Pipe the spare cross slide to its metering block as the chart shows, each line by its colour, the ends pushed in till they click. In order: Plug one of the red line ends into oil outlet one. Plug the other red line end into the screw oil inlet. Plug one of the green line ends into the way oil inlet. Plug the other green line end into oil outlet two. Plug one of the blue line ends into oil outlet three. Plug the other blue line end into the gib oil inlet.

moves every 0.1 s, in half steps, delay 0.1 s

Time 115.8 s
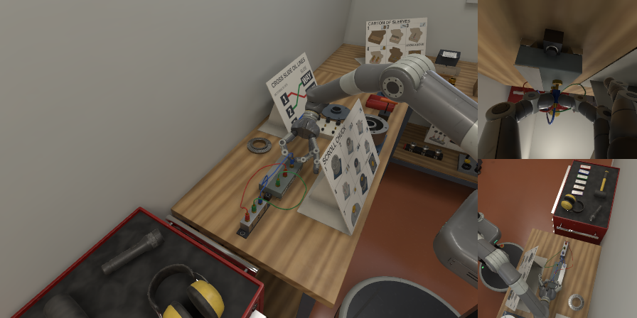C541 R547676449459561432588506453006t500482658i530594676m500511661r470594676e608580419

Rt500513492i500496502m500480487r500496502
Rt500511493i500498501m500483489r500498501
hold
R500502500i500501499r500502499
R500506500
R500512500t500512493i500502499m500481488
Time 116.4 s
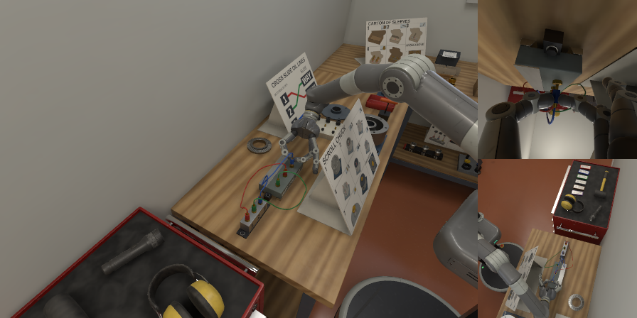C541 R547676449459561432588506453006t500482658i530592677m500511661r470592677e608580419

R500516500t500514491m500478485
R502518501t500516489m500475482r500501500
R500516500t500519487i500501500m500472480
R498514499t500521485m500470477
R498510499t500523483m500467474
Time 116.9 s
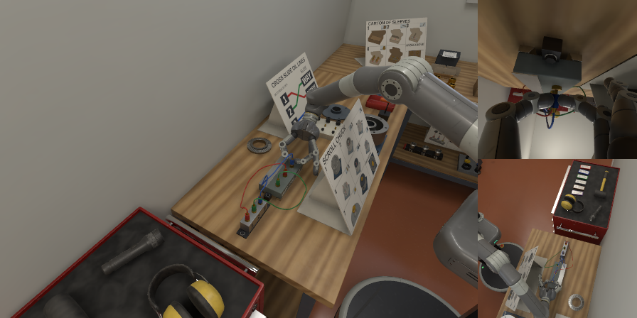C541 R547679449459561432588506452006t500482659i530594676m500511660r470595676e608582420

Rm500468475
Rt500524481m500470479
R503504500t500525480m500473482
Rt500523484m500476485
Rm500475484
